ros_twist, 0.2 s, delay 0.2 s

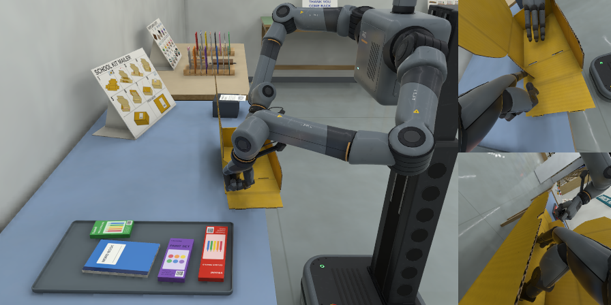R 495 -2 868, 38 3 -93, 1 100 3, 96, tips 17 -10 121, 29 106 124, 6 107 125, -18 107 121. L 516 299 879, -11 21 -97, -44 87 23, 0, tips 37 -82 87, 33 -143 96, 6 -40 65, -13 -38 60. Base. Camera 547 1212 1470, 1 -90 -44, -100 -1 0

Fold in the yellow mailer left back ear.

right_twist: {linear: {x: 0.000, y: 0.000, z: 0.000}, angular: {x: 0.00, y: 0.00, z: 0.00}}
right_gripper: {position: 0.096}
right_thumb: {thumb_x: 0.000, thumb_y: 0.000, thumb_z: 0.000}
right_index: {index_x: 0.000, index_y: 0.000, index_z: 0.000}
right_middle: {middle_x: 0.000, middle_y: 0.000, middle_z: 0.000}
right_ring: {ring_x: 0.000, ring_y: 0.000, ring_z: 0.000}
left_twist: {linear: {x: -0.030, y: -0.141, z: -0.003}, angular: {x: -0.02, y: -0.03, z: 0.05}}
left_gripper: {position: 0.000}
left_thumb: {thumb_x: 0.000, thumb_y: 0.000, thumb_z: 0.000}
left_index: {index_x: -0.001, index_y: -0.014, index_z: -0.019}
left_middle: {middle_x: 0.000, middle_y: 0.000, middle_z: 0.000}
left_ring: {ring_x: 0.000, ring_y: 0.000, ring_z: 0.000}
cmd_vel: {linear: {x: 0.000, y: 0.000}, angular: {z: 0.00}}
